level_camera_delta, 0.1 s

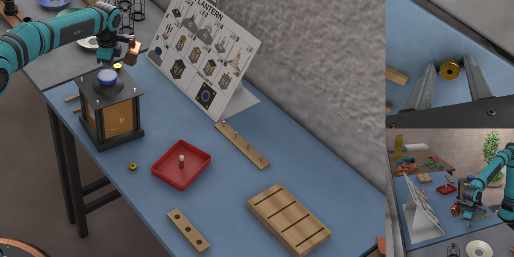R -239 1272 1561, 0 100 0, 15 0 99, 36. Base. Camera 2105, 3 70 71, 100 -4 0

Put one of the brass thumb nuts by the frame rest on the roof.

R500499500500500500464 B500500500
